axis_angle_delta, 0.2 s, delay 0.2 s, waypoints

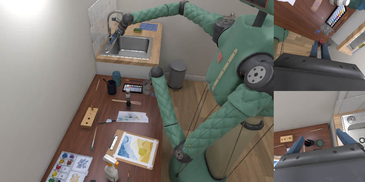R 809 -580 436, 61 -5 -79, -8 -100 0, 109. L 488 -229 255, 0 -51 -86, 32 -81 49, 12. Base. Camera 635 842 1130, -2 -75 -66, -100 1 2

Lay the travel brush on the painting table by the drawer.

right position: 0.0 0.0 -0.1; rotation: 0.51 0.86 -0.06 0.5
left position: -0.6 4.8 -4.5; rotation: -0.16 0.68 0.72 21.1; gripper: 0.0
base: 0.0 0.0 0.0
